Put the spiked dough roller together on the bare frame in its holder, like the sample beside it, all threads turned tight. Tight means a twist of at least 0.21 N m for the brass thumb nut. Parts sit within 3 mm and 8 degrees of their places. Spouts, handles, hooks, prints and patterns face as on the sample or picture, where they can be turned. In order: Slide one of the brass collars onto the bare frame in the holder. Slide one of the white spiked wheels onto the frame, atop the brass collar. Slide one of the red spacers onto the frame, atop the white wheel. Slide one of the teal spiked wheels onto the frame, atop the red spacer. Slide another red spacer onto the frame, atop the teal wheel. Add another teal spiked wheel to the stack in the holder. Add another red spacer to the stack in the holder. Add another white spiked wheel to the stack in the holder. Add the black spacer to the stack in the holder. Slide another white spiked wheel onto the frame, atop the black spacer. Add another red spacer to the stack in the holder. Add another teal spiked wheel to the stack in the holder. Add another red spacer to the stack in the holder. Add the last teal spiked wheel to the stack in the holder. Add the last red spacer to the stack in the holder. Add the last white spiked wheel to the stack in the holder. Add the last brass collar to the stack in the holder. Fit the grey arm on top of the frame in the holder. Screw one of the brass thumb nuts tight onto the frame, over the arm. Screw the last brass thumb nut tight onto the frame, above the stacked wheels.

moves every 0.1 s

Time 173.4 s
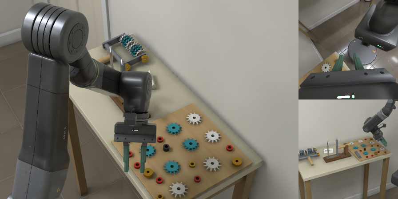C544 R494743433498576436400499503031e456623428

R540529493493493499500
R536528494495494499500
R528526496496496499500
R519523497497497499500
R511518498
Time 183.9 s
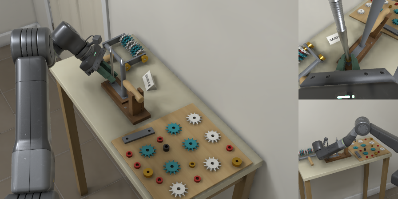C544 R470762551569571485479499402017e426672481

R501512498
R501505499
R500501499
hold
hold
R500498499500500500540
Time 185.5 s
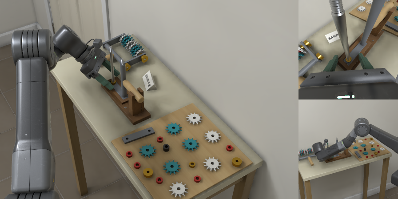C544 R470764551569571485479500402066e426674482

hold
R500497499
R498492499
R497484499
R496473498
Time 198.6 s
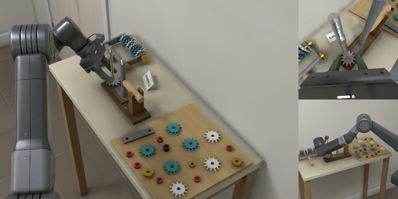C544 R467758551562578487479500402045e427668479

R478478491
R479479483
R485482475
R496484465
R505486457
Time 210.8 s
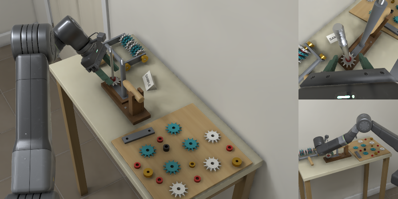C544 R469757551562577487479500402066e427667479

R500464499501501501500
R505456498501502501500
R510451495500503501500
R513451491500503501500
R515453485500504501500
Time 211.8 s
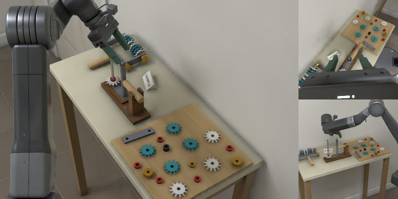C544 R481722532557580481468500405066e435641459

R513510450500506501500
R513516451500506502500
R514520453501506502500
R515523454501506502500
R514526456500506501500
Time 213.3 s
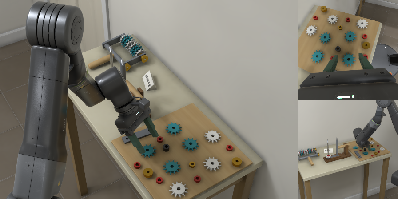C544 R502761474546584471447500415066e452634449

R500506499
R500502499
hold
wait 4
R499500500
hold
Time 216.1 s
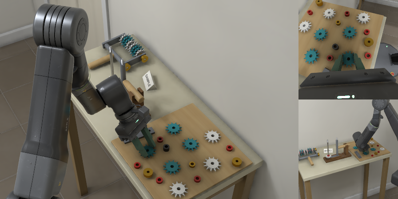C544 R501768474546584471446500416035e453639454

R500497499500500500490
R500491500500500500490
R498481505
R494472514500499500500
R490467522500497500500
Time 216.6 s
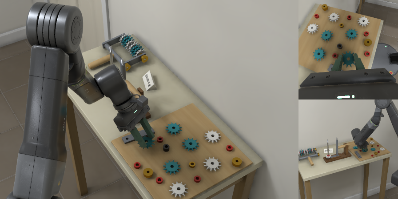C544 R500759479546584471447500415035e451635450

R487465530500496500500
R486465535500496500500
R485465536500495500500
R485466536500494500500
R485467537500493500500
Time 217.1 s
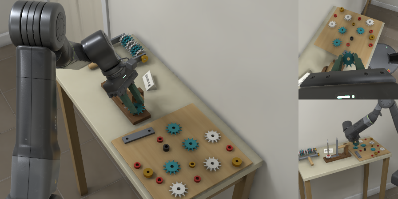C544 R492741498549584475455500411035e443631447

R485467538500493500500
R485467538500493500500
R485469538501493500500
R484470538501493500500
R484470539500494500500
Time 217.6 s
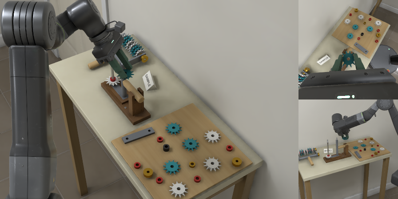C544 R483723520551584482467500405035e438633449

R484471540500494500500
R484476542500494500500
R482480543501494499500
R483488541501495499500
R485498537500496500500
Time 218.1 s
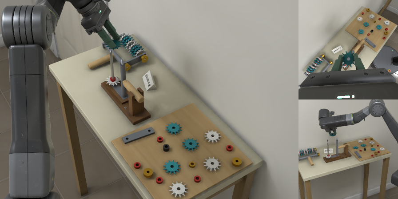C544 R473713543553584487477500403035e433642460

R489508529500497500500
R492514519
R495514509501499500500
R499511502
R501508499
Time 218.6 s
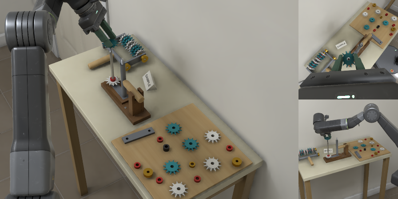C544 R470720551554584489479500402035e430651468

hold
R500501499
hold
R500499498
hold
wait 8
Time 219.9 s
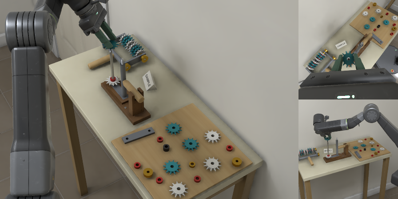C544 R470721551553584489479500402035e431652468

R500501498
R500504499
R500508499
R500511499
R500513498
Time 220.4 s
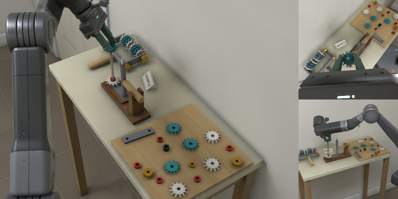C544 R470725551553584489479500402035e430652469

R500514498
R500518499
R500523499
R500531498
R500535498
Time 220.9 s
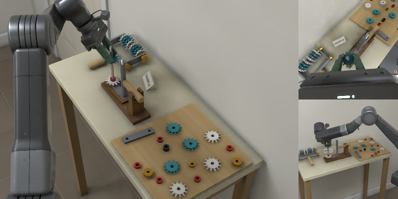C544 R470739551554584489479500402034e430656472

R500537498
R500535499
R500530499
R501523498
R501516498
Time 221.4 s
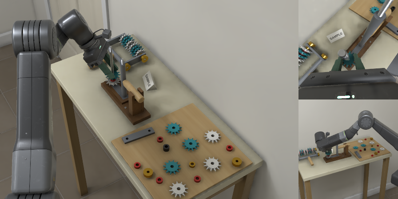C544 R470756551554584489479500402034e430663476

R500510499
R500505499
hold
hold
hold
R500499498500500500511
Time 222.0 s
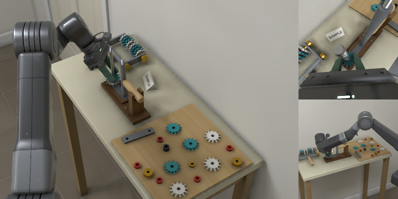C544 R470758551553584489479500402034e430665477

hold
hold
hold
R499497499
R497490499
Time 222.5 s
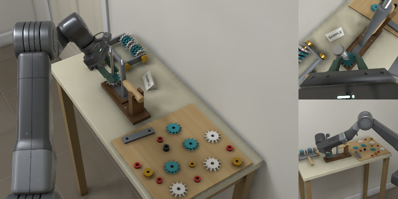C544 R470758551554584489479500402045e430665477

R492483499
R484475496
R479470492500501500500
R480469485
R486473477500502500500
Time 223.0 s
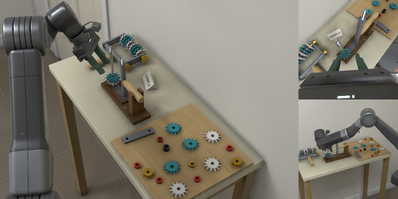C544 R461745548553584488479500402045e426656472

R495479466500503500500
R503487457500503500500
R511494451500504500500
R517499449500504500500
R519503448500504501500
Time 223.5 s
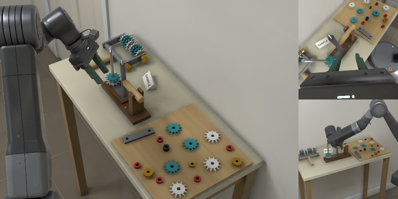C544 R464739525553584486473500404045e428640457

R520505448500505501500
R522507449499505500500
R522509450499505500500
R522510450500505500500
R522510451500505500500
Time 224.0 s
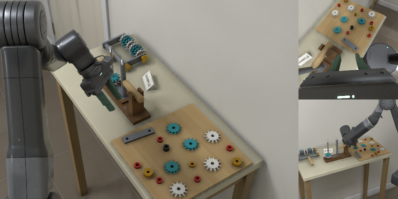C544 R476744498551584481464500407045e435630445

R522510451500504500500
R522512451500504500500
R522513451500504500500
R521515453500504500500
R519517456500503500500
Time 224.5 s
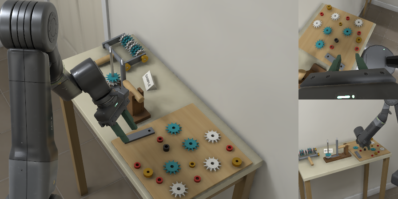C544 R488751472549584477457500410045e442626438

R515519463500502500500
R510520473500502500500
R506520483
R503516492
R501510497
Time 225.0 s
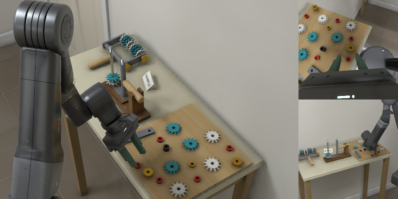C544 R494762459548584476455500411045e448629442

R500505499
hold
hold
hold
hold
hold
R500500500
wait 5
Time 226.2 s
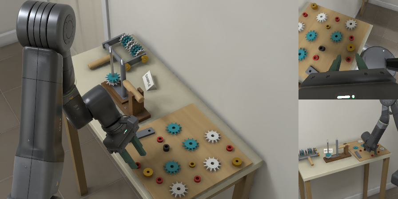C544 R494763460548584476455500411045e448630443

R500506500
R500512500
R500514500
R500511499
R499506499
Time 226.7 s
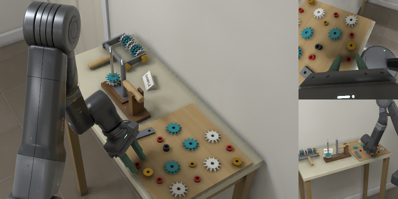C544 R494769460548584475455500411045e450634448

hold
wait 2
R500499499500500500460
R500500499500500500460
R500500499500500500460
hold
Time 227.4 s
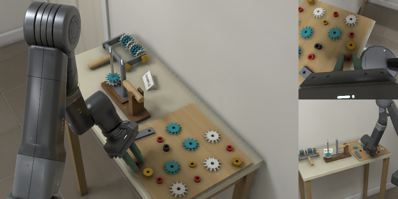C544 R494769460548584475455500411019e450634449

R500499499500500500473
hold
R500496500
R500489500
R498481505
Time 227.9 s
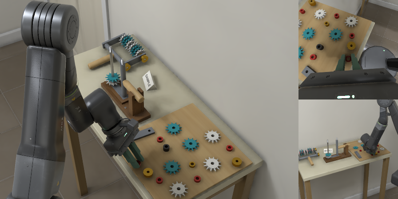C544 R494766460548584475455500411019e449633447

R496474514
R494470524500498499500
R492468533500497499500
R490469538500497500500
R489470540500497500500
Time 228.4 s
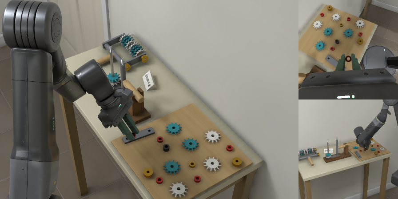C544 R489750477550584478459500409019e443627440

R490470540500497500500
R490470540500496500500
R490471541500496500500
R490472541500496500500
R490472541500495500500
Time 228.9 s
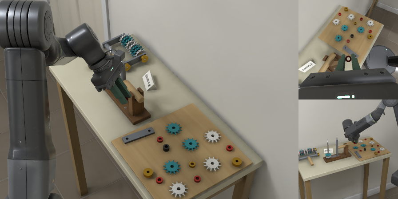C544 R483734500551584481465499406019e438627441

R490472541500495500500
R490472541500496500500
R490473542501496500500
R489474543501496500500
R489476543500496499500
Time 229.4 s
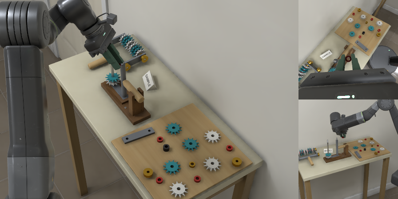C544 R477719523552584485473499404019e435632448

R489480544500496499500
R489484545501496500500
R490491542501497500500
R491499538501498500500
R492508530500498500500
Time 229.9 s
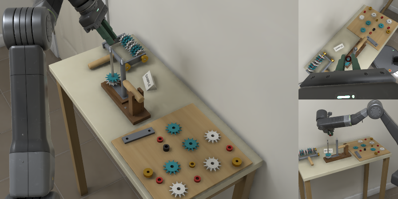C544 R471715547553584488478500402019e432645463

R495514519
R498515509
R499511502501499500500
R500507499
R500503499
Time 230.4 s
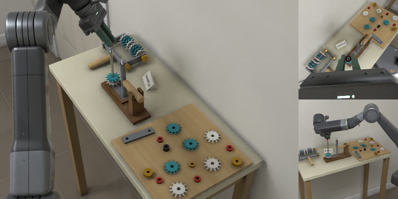C544 R470721551553584489480500402019e430652468

hold
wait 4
R501499498
R501499497
hold
hold
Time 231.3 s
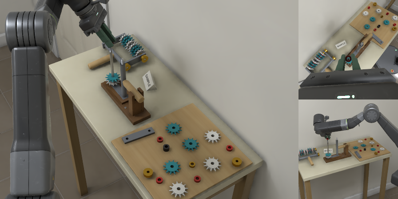C544 R470722551553584489480500402019e431651468

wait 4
R500501499
R499504499
R499508499
R500510499
R500512499
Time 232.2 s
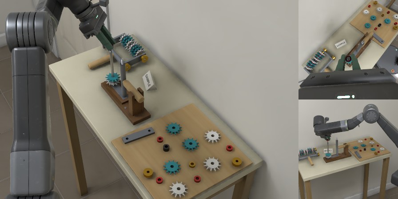C544 R470725551553584489480500402019e430653469

R500514498
R500517498
R501520499
R501527499
R500533499
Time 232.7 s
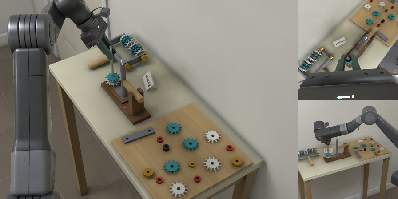C544 R470736551553584489480500402019e430656472

R500536498
R500534498
R500529498
R500523499
R500516499
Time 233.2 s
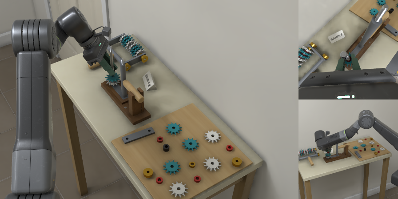C544 R470754551553584489480500402019e430663476

R500509499
R500503498
hold
hold
R500499499
R500499499500500500540
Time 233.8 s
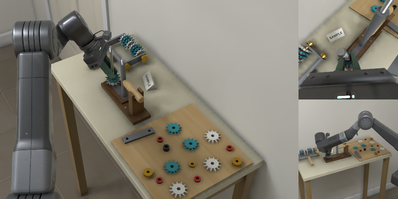C544 R470756551553584489480500402019e430664477

R500499499500500500540
R500499499500500500540
R500499498500500500540
R500499498500500500522
hold
